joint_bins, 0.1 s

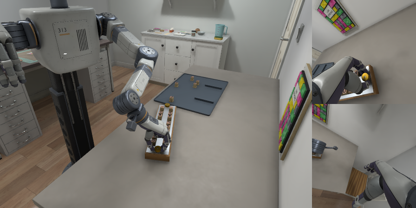R joints 97 74 -62 120 -97 93 -137, 470 -330 1260, 0 0 -100, 100 0 0, 96, tips 15 -12 123, 21 106 124, 4 106 125, -13 107 122, -28 104 102. L joints 70 -1 -87 58 36 -93 109, 648 1 912, 0 0 -100, -68 -73 0, 23, tips 15 -29 124, 24 -66 125, 7 -67 126, -10 -40 65, -21 -39 59. Torso joints 773. Base. Camera 1028 -415 1434, -59 63 -50, 73 69 1

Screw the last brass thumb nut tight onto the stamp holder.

128 129 128 128 128 127 127 255 128 128 128 128 128 128 128 128 128 128 128 128 128 128 128 128 127 128 127 128 128 128 51 128 127 129 128 129 128 128 126 128 128 128 128 128 128 128 128 128 128 128
